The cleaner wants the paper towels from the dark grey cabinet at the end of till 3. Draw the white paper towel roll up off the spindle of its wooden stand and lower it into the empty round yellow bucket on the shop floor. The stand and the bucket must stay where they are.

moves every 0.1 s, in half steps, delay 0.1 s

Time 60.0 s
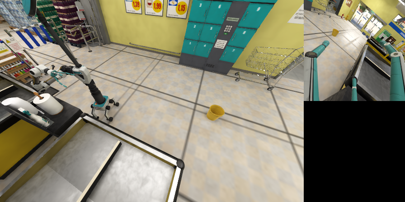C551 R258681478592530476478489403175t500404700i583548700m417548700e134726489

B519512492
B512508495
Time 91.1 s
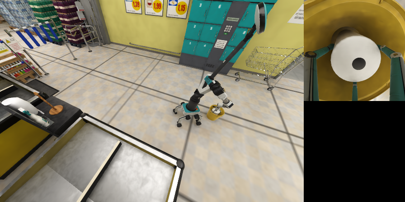C551 R832943547524596513587473542137t500424701i563539701m437539701e789802488

Rt498529502
R500504500t498529502m559472495
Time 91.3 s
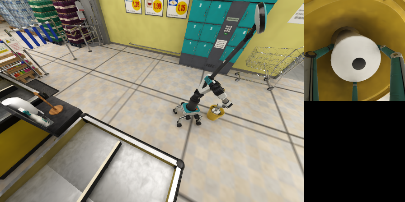C551 R831945547524596513587473542137t500424701i563539701m437539701e788803490

Rt498529502m560471494
Rt498528502
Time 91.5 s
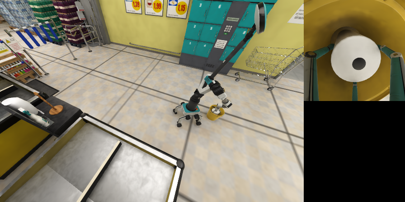C551 R832945548524596513587473542137t500424701i563539701m437539701e787804491

Rt498528502i445478496
Rt498529502
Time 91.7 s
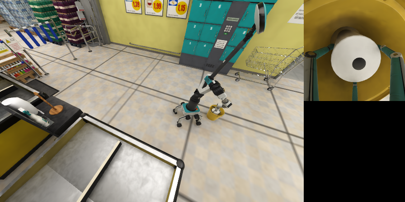C551 R832945548524596513587473542137t500424701i563538701m437539701e787804491

R498496500t498529502
R498496500500500500500t498529502m559471494
Rt498528502m558471495
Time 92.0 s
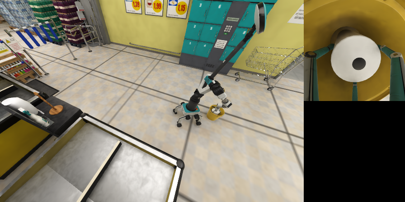C551 R832945548524596513587473542137t500424701i563539701m437539701e787804491

Rt498529502m558472495
R498496500t498529502
